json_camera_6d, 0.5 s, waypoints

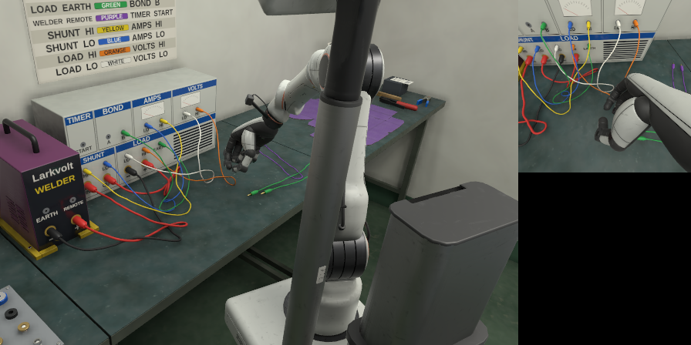R -83 -2 1264, -36 93 1, -49 -19 85, 9, tips 24 45 154, 25 88 157, 9 62 106, -14 57 94, -30 56 84. Base. Camera 717, 8 -87 -49
{"arm": {"position": [-0.083, -0.002, 1.264], "rotation": [-0.798, -0.299, -0.524, -0.487, -0.193, 0.852], "gripper": 0.009, "thumb": [0.024, 0.045, 0.154], "index": [0.025, 0.088, 0.157], "middle": [0.009, 0.062, 0.106], "ring": [-0.014, 0.057, 0.094], "little": [-0.030, 0.056, 0.084]}, "base": [0.000, 0.000, 0.000]}

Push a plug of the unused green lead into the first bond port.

{"arm": {"position": [0.015, 0.022, 1.342], "rotation": [-0.756, -0.068, -0.651, -0.564, -0.435, 0.702], "gripper": 0.009, "thumb": [0.025, 0.044, 0.154], "index": [0.025, 0.088, 0.157], "middle": [0.009, 0.062, 0.106], "ring": [-0.014, 0.057, 0.094], "little": [-0.030, 0.055, 0.085]}, "base": [0.000, 0.000, 0.000]}
